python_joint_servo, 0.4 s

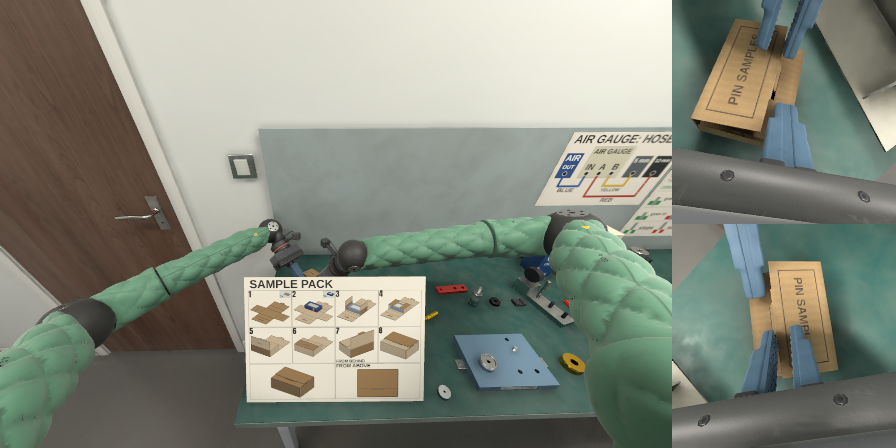R joints 82 45 -102 122 -128 49 43, 693 -44 71, 39 43 -81, 73 -68 -1, 14. L joints 63 31 -74 86 -63 90 -78, 724 19 54, -61 -48 -63, -71 68 18, 0. Torso joints 670. Base. Camera 152 -14 649, 83 -13 -54, -15 -99 0
right.servo_j([1.432, 0.794, -1.776, 2.129, -2.238, 0.860, 0.747])
right.gripper.move(0.014)
left.servo_j([1.097, 0.537, -1.283, 1.494, -1.092, 1.571, -1.353])
left.gripper.move(0.000)
torso.move(0.670)
base.move(0.000, 0.000, 0.000)

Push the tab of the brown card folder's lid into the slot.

right.servo_j([1.422, 0.765, -1.789, 2.152, -2.384, 0.962, 0.792])
right.gripper.move(0.013)
left.servo_j([1.096, 0.538, -1.285, 1.495, -1.097, 1.568, -1.353])
